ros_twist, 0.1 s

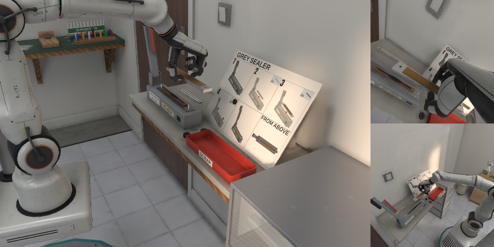R 570 197 191, 1 2 -100, 98 22 1, 15, tips 24 42 154, 24 92 156, 9 65 89, -14 61 80, -31 59 72. Base. Camera 255 -848 592, 25 85 -47, 96 -28 0

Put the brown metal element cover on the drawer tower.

twist: {linear: {x: 0.033, y: -0.205, z: 0.115}, angular: {x: 0.00, y: 0.00, z: 0.00}}
gripper: {position: 0.000}
thumb: {thumb_x: 0.000, thumb_y: 0.000, thumb_z: 0.000}
index: {index_x: 0.000, index_y: 0.000, index_z: 0.000}
middle: {middle_x: 0.000, middle_y: 0.000, middle_z: 0.000}
ring: {ring_x: 0.000, ring_y: 0.000, ring_z: 0.000}
little: {little_x: 0.000, little_y: 0.000, little_z: 0.000}
cmd_vel: {linear: {x: 0.000, y: 0.000}, angular: {z: 0.00}}
